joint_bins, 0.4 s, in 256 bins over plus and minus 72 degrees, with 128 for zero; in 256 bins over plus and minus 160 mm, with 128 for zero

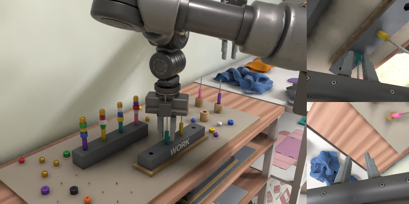R joints 124 27 -130 107 -60 23 -159, 519 -239 187, 0 0 -100, 58 81 0, 30. L joints 108 39 -123 127 -65 0 113, 422 275 81, -1 0 -100, -87 -49 0, 20. Torso joints 699. Base. Camera -70 906 521, 60 -70 -39, -76 -65 0

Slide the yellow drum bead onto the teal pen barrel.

128 128 128 128 128 128 128 69 135 129 131 131 125 135 131 47 128 128 128 128
